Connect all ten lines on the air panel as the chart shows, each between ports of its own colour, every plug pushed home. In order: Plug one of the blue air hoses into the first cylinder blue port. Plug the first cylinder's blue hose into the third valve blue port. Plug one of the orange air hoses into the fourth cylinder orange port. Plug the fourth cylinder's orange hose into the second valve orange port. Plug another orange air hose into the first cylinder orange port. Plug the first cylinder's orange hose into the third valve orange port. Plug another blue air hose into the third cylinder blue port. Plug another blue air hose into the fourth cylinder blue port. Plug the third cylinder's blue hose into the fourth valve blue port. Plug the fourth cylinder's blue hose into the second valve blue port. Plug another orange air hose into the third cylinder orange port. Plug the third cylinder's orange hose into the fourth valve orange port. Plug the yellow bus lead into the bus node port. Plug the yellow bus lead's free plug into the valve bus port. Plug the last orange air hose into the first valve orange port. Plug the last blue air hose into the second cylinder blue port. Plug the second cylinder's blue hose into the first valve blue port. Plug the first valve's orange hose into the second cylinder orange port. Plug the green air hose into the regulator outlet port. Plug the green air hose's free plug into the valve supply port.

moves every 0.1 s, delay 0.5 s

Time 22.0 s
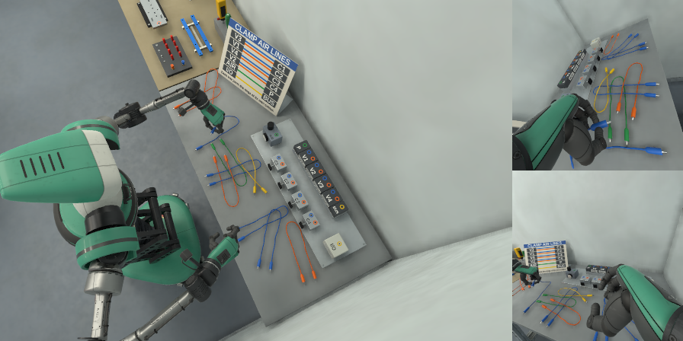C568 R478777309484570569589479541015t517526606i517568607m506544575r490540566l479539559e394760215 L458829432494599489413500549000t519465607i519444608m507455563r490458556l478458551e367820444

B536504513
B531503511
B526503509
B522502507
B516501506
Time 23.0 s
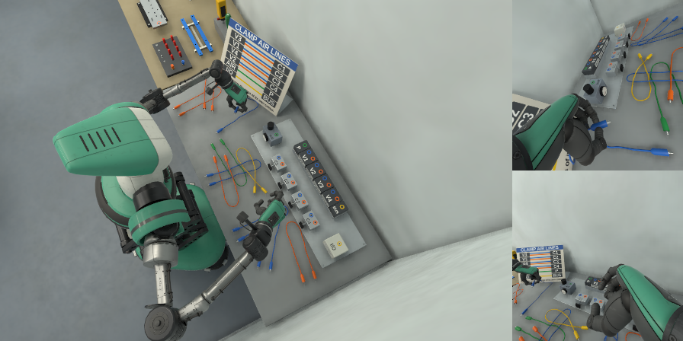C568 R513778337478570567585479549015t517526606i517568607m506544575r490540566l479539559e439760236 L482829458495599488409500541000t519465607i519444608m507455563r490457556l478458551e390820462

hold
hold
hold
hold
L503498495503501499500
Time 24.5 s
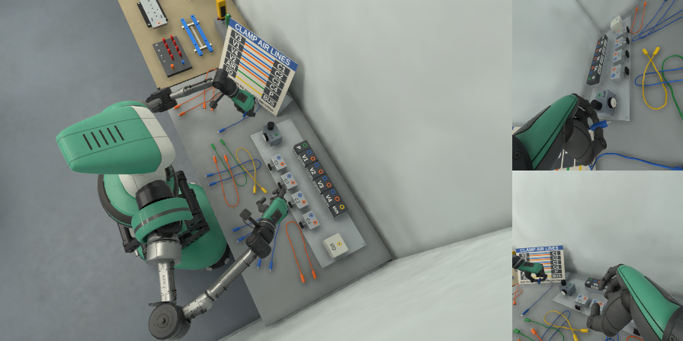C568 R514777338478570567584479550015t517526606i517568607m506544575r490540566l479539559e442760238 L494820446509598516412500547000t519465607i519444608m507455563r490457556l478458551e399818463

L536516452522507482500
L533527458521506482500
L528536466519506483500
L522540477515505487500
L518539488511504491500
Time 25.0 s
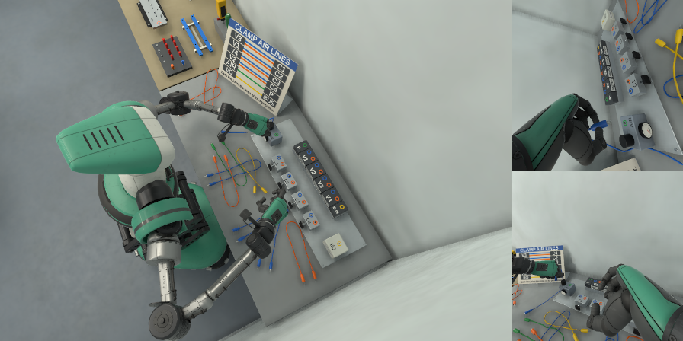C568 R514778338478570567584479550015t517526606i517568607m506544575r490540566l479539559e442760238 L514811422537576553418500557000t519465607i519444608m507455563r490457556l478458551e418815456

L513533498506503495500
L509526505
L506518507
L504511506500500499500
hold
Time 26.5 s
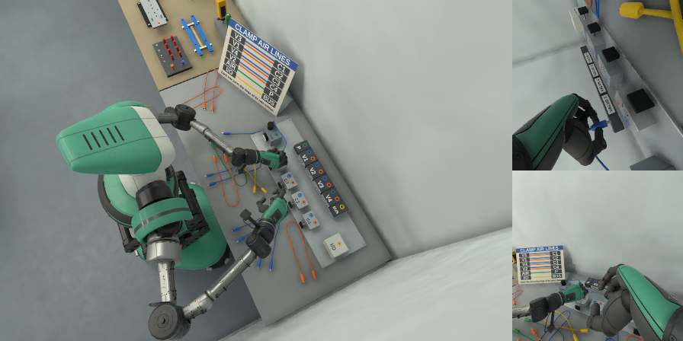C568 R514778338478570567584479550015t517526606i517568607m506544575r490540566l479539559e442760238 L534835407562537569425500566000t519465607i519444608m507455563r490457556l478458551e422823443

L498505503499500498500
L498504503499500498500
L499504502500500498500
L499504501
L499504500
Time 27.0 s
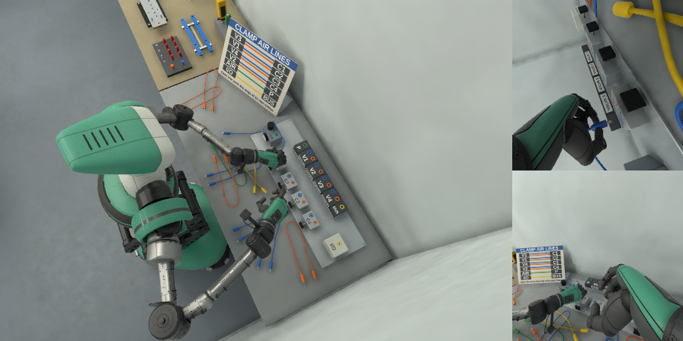C568 R514778338478570567584479550015t517526606i517568607m506544575r490540566l479539559e442760238 L533837408563536569425505566000t519465607i519444608m507455563r490457556l478458551e419824444

L499504500
L500505500
L500505500
L500504499
L500504499499500500500
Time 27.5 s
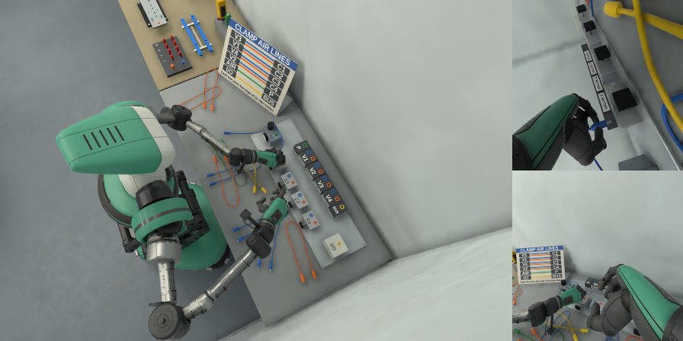C568 R514778338478570567584479550015t517526606i517568607m506544575r490540566l479539559e442760238 L532840409564534568426507566000t519465607i519444608m507455563r490457556l478458551e416826444

L500505499498500501500
L500505500498500502500
L500507500498500502500
L500500500500500500500
L500499501500500500500
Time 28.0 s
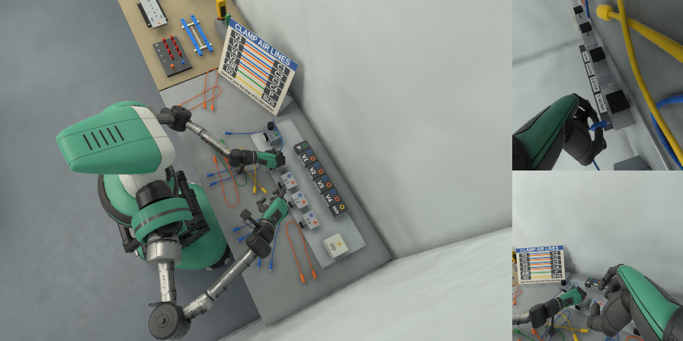C568 R514777338478570567584479550015t517526606i517568607m506544575r490540566l479539559e442760238 L532842409564534568426507566000t519465607i519444608m507455563r490457556l478458551e416827443

hold
hold
L500499500
hold
L500499500
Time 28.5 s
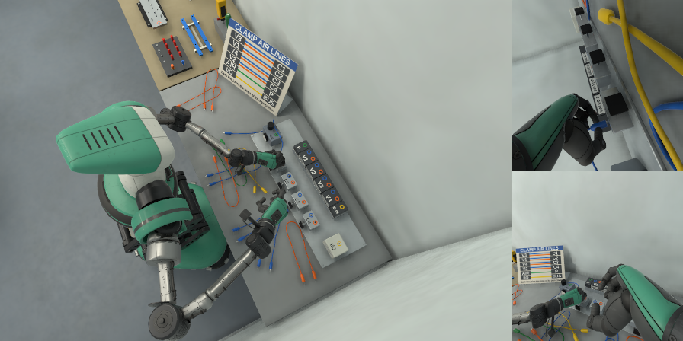C568 R514778338478570567584479550015t517526606i517568607m506544575r490540566l479539559e442760238 L532843409564537567426508566000t518465606i519444608m507455563r490457556l478458551e416827443

hold
L499499500
L499501500
L500503500
L500505500
L499506500
L500508500
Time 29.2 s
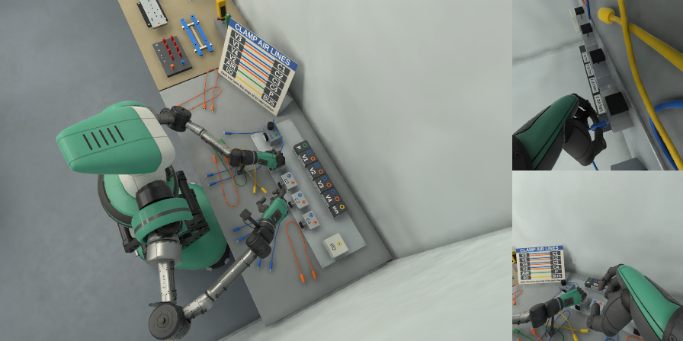C568 R514778338478570567584479550015t517526606i517568607m506544575r490540566l479539559e442760238 L532843409564537567426508566000t518465606i519444608m507455563r490457556l478458551e416827443

L500510500
L500511500
L499512501
L500511501
L500512501
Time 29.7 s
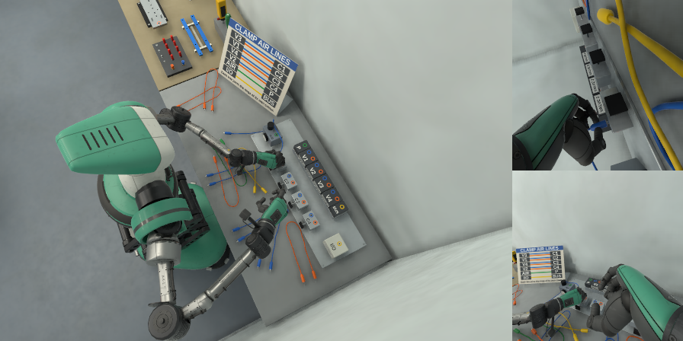C568 R514777338478570567584479550015t517526606i517568607m506544575r490540566l479539559e442760238 L532843409564537567426509566000t517465606i519444608m507455563r490457556l478458551e415827443

L500513501
L501500501500500500500t506479487
L500499501500500501500t505479487i504520486
L501500501
hold
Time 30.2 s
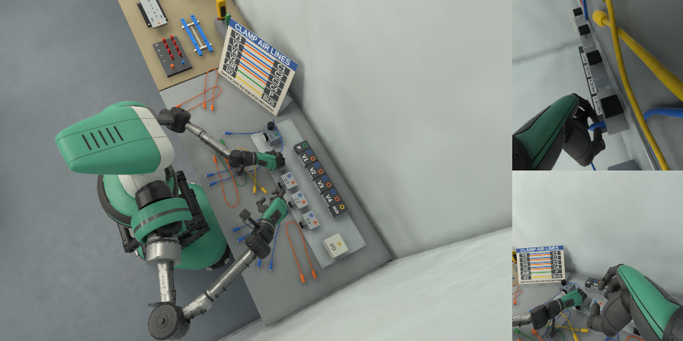C568 R514777338478570567584479550015t517526606i517568607m506544575r490540566l479539559e442760238 L532845408564536567426509566000t516465606i519444608m507455563r490457556l478458551e415828442

hold
hold
L500501501500500501500t503483489i503517489
Lt501493497i501507497
Lt500501500i499500500
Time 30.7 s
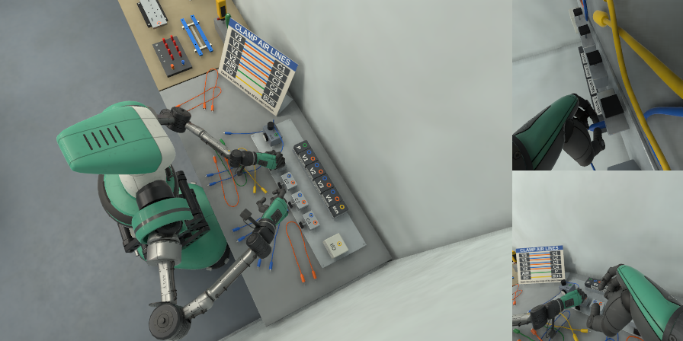C568 R514778338478570567584479550015t517526606i517568607m506544575r490540566l479539559e442760238 L532845409564537567426508566000t516465606i519444608m507455563r490457556l478458551e415828442

Lt500501500i500499500
Lt500502500i500499500
Lt500502500i500498500
Lt500505500i499495500m500500501r500500501l500500501
Lt501509500i499491499m500501505r500502504l500501504
Lt501505500m500502507r500501503l500501503
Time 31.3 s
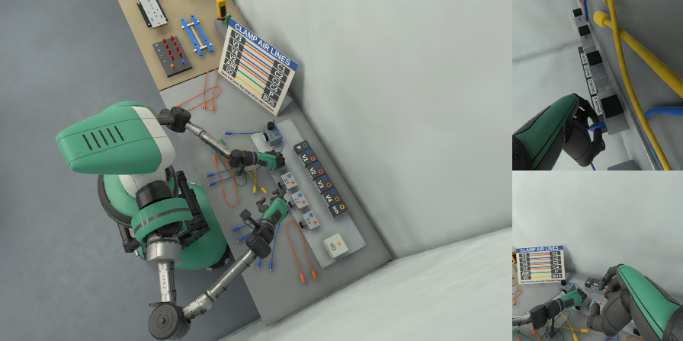C568 R514777338478570567584479550015t517526606i517568607m506544575r490540566l479539559e442760238 L532845408564538567426508566001t516466606i518443608m507455563r490457556l478458551e415827442

Lt501501500i499496500m500501507r500502506l501502505
L499499499m500500506l501500503
L499497499i500501500r500500504l500500503
L499495499i500501500r500500502l500500502
L497489497r500500502
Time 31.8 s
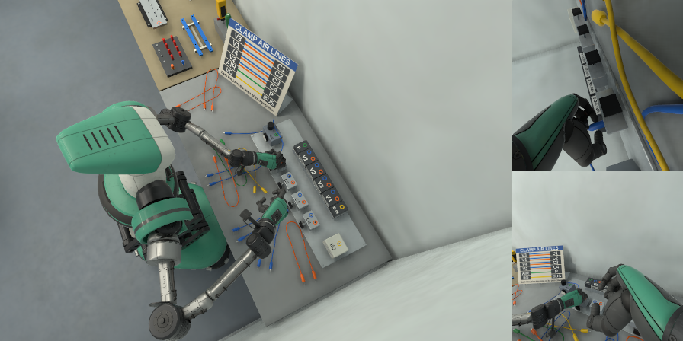C568 R514778338478570567584479550015t517526606i517568607m506544575r490540566l479539559e442760238 L532845409564538567426508566010t516472606i518437608m507456565r490458557l478459552e415827443

L494483494r500500502
L489477489l501500501
L484473487499499501500
R498503504500499500500 L479469489495497504500m500500501l500501501
R495506511499497500500 L477466494491495506500
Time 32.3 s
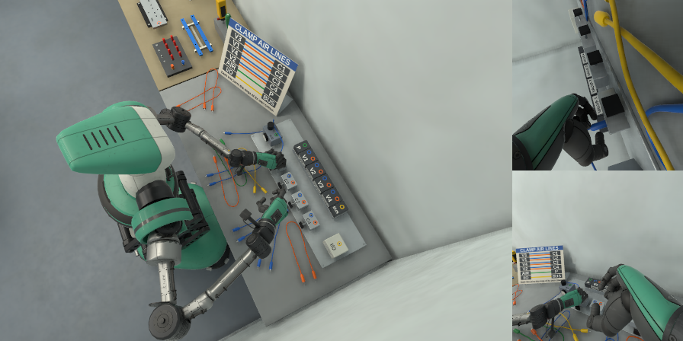C568 R514777338478570567584479550015t517526606i517568607m506544575r490540566l479539559e442760238 L532844409564538567426508566013t517473606i517433608m507457573r490459564l478460558e415827443

R491513522498495500500 L476463505486492510500
R488520532497492500500 L475461516482490513500e507493504
R483526542496489500500 L473466524478489514500
R480530549496488500500 L472472529476489514500
R479532553496487500500 L470478532474488513500
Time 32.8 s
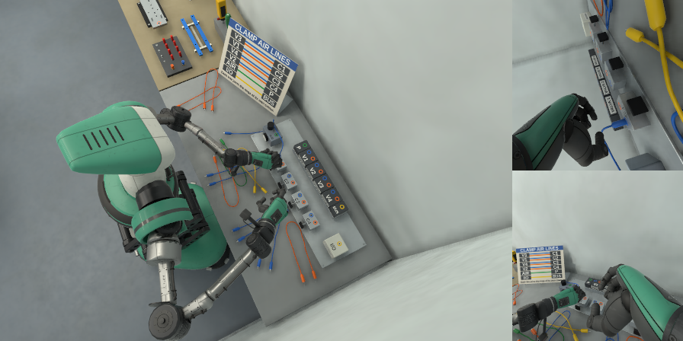C568 R514778339477570567584479550015t517526606i517568607m506544575r490540566l479539559e443760238 L525832403562541567424508565012t517473606i517433608m507457574r490459566l479461559e416827443

R478532553496487500500 L468480534473488511500
R478532553495487499500 L467479535473487509500
R478531553495487498500 L466475535473487508500
R478531553495487498500e541536548 L466472535472488507500
R478532553496488498500 L466472535472488505500e492495513
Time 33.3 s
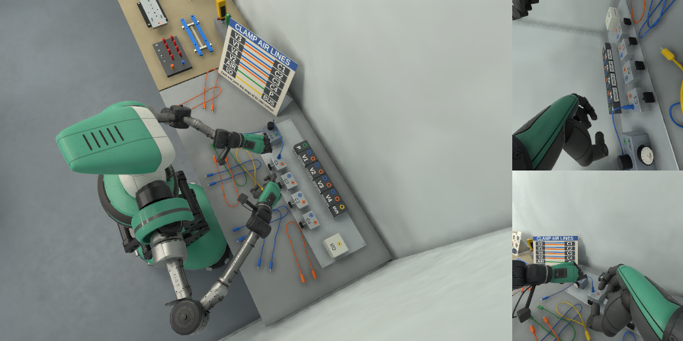C568 R507789356467574559575483564015t517526606i517568607m506544575r490540566l479539559e458765242 L510816411540573556413511548012t517473606i517433608m507457574r490459566l478461560e417825445

R478533553496488498500 L466473535472488504500e483490525
R477533553496487498500 L466472535472488502500e475487531
R477532553496487498500 L465472535471488500500e468489529
R477532553496487497500 L465473535471488499500e461492526
R478529553496487497500 L464473534471488497500e456494520
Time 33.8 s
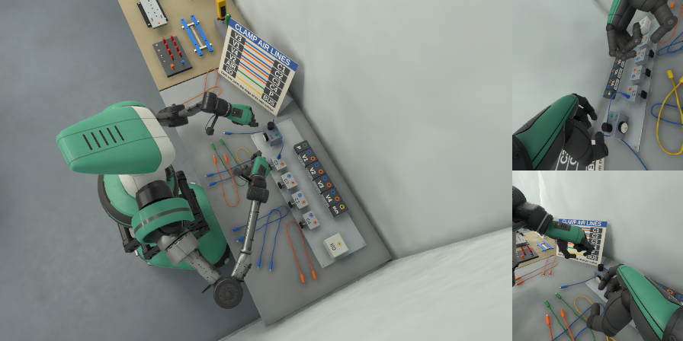C568 R495806383455578542557489581015t517526606i517568607m506544575r490540566l479539559e483786262 L492805427520596519404515523012t517473606i517433608m507457574r490459566l478461560e413826446

R478527554496487497500 L464473533471488495500e455497513
R478528552496488497500 L467476530474489494500e467503503
R480530547497488496500 L472479527478491494500e483508494
R485533538498490497500 L480485519484493496500
R490535527498493497500 L488490512489495497500
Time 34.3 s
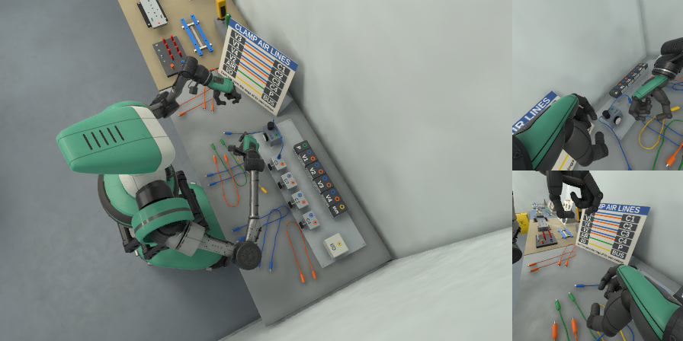C568 R483824411449582525536494593015t517526606i517568607m506544575r490540566l479539559e495799293 L474790442519595474402518493012t517473606i517433608m507457574r490459566l478461560e398822460

R494534515499496498500 L494495505
R498528507500498499500 L498498502
R500520502
R501512500
hold
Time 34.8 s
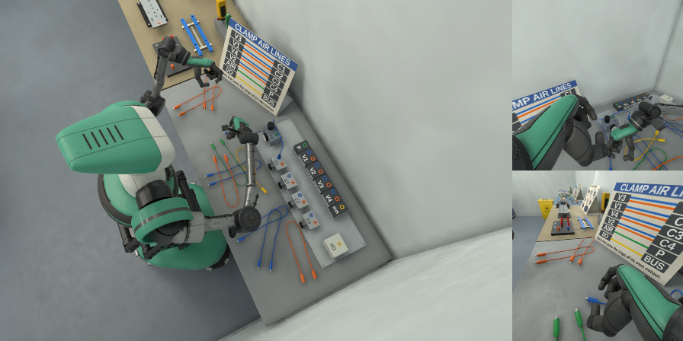C568 R472839436449586508513499599015t517526606i517568607m506544575r490540566l479539559e493804324 L459778455536574443407520468012t517473606i517433608m507457574r490459566l478461560e385824461

hold
R501500499
hold
R500500500
R500501501
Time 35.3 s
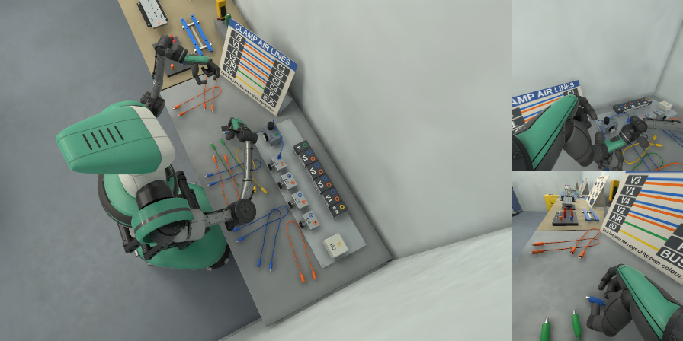C568 R470852440450586504509500600015t517526606i517568607m506544575r490540566l479539559e488809330 L458777456538571441408520465012t517473606i517433608m507457574r490459566l478461560e384824460

R501502503
R501503503
R501503503
R501504503500501500500
R501504503
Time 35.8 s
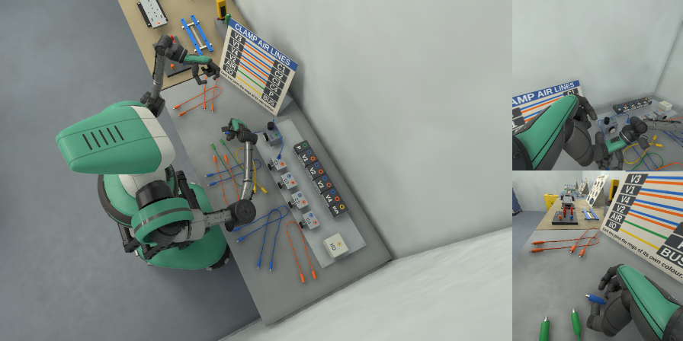C568 R470853440450586504509500600015t517526606i517568607m506544575r490540566l479539559e488809330 L458777456538571441408520465012t517473606i517433608m507457574r490459566l478461560e384824460

R501504503
R501503503
R501504502501500499500
R501505500
R500506499
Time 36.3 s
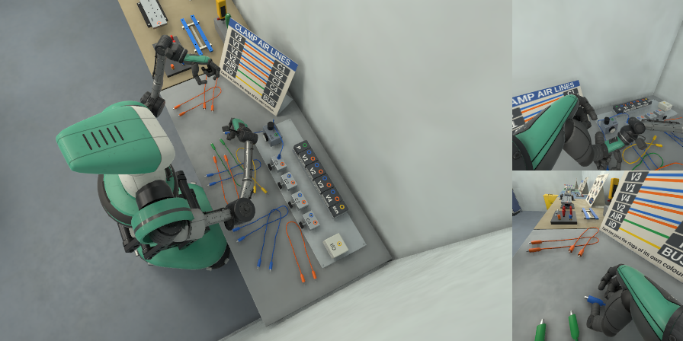C568 R471854442450586504510500600015t517526606i517568607m506544575r490540566l479539559e487809332 L458777457538571441408520465012t517473606i517433608m507457574r490459566l478461560e384824460

R500505500
R499505500
R500505500
R500506500
R500499500
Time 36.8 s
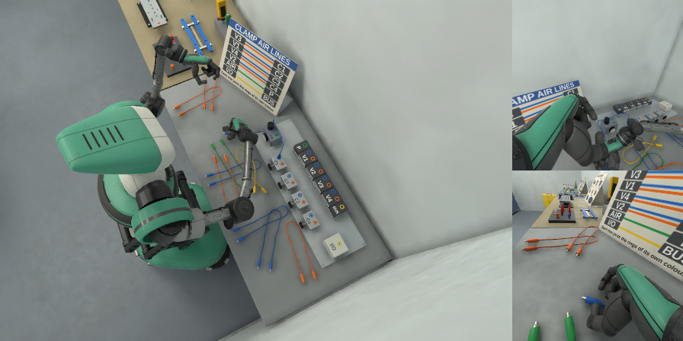C568 R471857443451587505510500600015t517526606i517568607m506544575r490540566l479539559e486810333 L458777457538571441408520465012t517473606i517433608m507457574r490459566l478461560e384824460

hold
hold
hold
hold
hold
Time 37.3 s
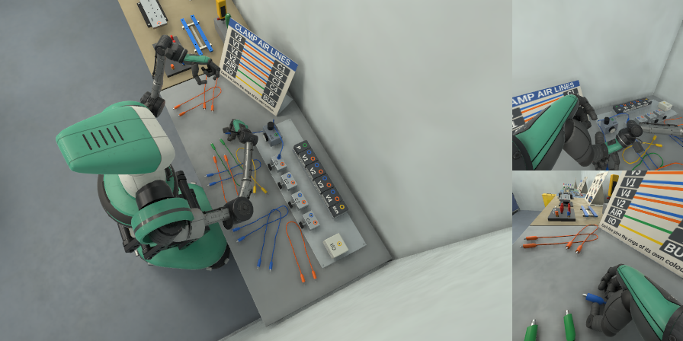C568 R471859443451587505510499599015t518526606i517568607m506544575r490540566l479539559e486811333 L458777456538571441408520465012t517473606i517433608m507457574r490459566l478461560e384824460

Rt500503500i500498500
R500500500t500505500i500495500
hold
Rt501503500i501495500
Ri500495500
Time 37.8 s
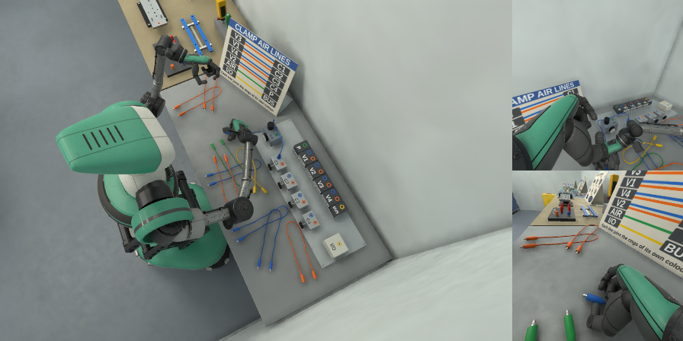C568 R471859443451587505510500599015t517526606i517568607m506544575r490540566l479539559e486811333 L458777456538571441408520465012t517473606i517433608m507457574r490459566l478461560e384824460

Rt500501500i500495500
Rt500502500i501495500
Rt500503500i501495500
Rt500501500i500498500
Rt501508496i501492496m500500498r500500499l500500499
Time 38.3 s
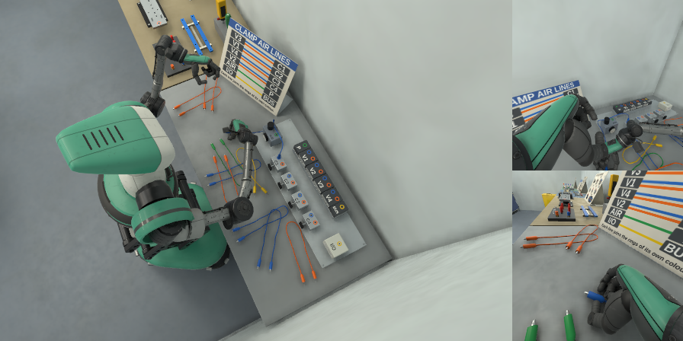C568 R471859443451587505510500599008t517531606i518563608m507544575r490540566l479539559e486811333 L458777456538571441408520465012t517473606i517433608m507457574r490459566l478461560e384824460

R500501500t502517491i503485490m500500497r500500497l500500498
Rt503522486i505480485m500500497l501500497
R500501500m500500497r500500497
R500502500t503521487m500500497r500500497l501501497
Rt502519489i504481488m500500497r500500497
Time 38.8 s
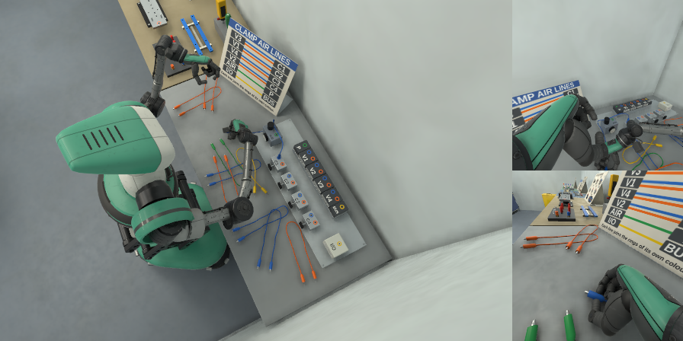C568 R471859443451587505510500599003t518533607i519557608m507544575r490540566l479539559e486811333 L458777456538571441408520465012t517473606i517433608m507457574r490459566l478461560e384824460

R500501500t503521487i505480486m500500497r500500497l500500498
Rm500500497r500500497l500500498
Rm500500497l500500498
Rm500500497r499501498l500501498
hold
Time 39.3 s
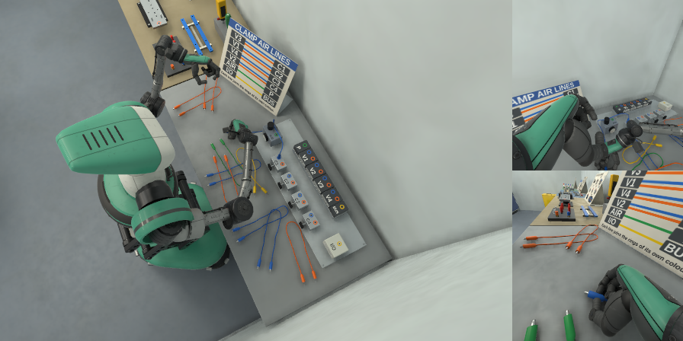C568 R471859443451587505510499599000t518535606i519556608m507544570r490540562l479539556e486811333 L458777456538571441408520465012t517473606i517433608m507457574r490459566l478461560e384824460

Rm500501498l500501499
R500499500m500501498r500501499l500501499
R500498500
R500494500t502519488i504481486r500501499l500501499
R501486498500501499500t502515492i504484490m500501499r500501499
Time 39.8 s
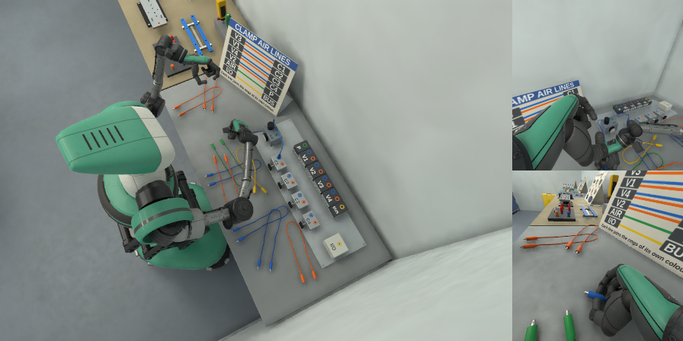C568 R471859443451587505510499599000t518535606i518556608m507544565r490540558l479540552e486811333 L458777456538571441408520465012t517473606i517433608m507457574r490459566l478461560e384824460

R504478496499501497500t501511494i502488493r500501498l500501499
R512468492499502493500t501509495i502489494r500501499
R519460488498503488500t502512494i501487492r500502500
R527455483497505483500t503515492i499486491l500500501
R532452480496506480500t503517490i504484489m500499501
R536450478496506478500t503519489i504483488r499500500e518460485
